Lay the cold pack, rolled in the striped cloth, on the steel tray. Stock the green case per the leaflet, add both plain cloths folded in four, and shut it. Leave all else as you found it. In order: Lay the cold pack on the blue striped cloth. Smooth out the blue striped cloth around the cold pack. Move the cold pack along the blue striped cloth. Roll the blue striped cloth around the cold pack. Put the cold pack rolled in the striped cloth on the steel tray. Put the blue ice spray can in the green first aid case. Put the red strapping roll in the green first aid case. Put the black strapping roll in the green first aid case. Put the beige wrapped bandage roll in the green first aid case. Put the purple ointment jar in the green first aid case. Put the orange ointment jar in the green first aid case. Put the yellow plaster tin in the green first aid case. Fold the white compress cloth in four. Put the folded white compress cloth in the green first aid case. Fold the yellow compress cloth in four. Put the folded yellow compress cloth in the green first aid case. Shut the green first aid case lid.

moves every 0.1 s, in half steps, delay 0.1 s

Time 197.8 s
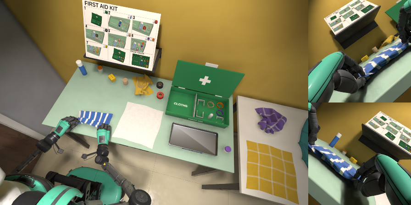C560 R428746338492568572492427568010t515535624i522560626m504560625r487560621l472563610e493697235 L383746347540569560462573443009t515465624i521440626m504441625r488440622l472439610e304723238

R498500482496500499500t500497500i499502499m500502500l501501499 L492502482t500504500i500498500m500497500l501497499
R500500481496500499500i500498500 L491500484496500501500l500497500
R499498484496500499500l500501500e508488498 L491498484t500499500m500501500
R499498484 L491496486497500503500
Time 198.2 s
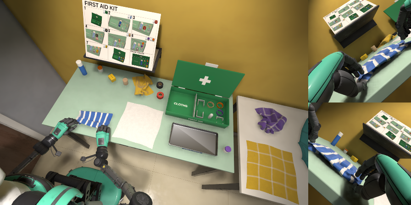C560 R428746335492571570492429570015t515532624i521562625m504562625r487562621l473564609e494696233 L382746343539571559461571441016t515469624i521438626m504438625r488438622l472436609e302722235

R499494485497500499500 L491494486
R499492484496500499500 L491492486496500501500
R499488485 L492488488496500501500
R499486485496500501500 L490486489
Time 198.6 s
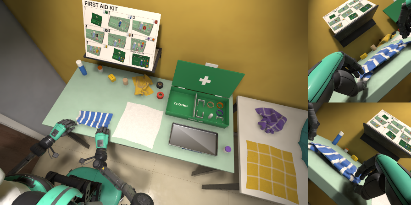C560 R428745331492572569492431572015t515532624i521561625m504562625r487562621l473564609e495694232 L380745340538573557460569439015t515468624i521438626m504439625r488438622l472436609e299720233

R502484487496500499500 L490484489499500503500
R500484487 L491484490497500503500
R499488492 L493486492
R500492494498500501500 L494490496
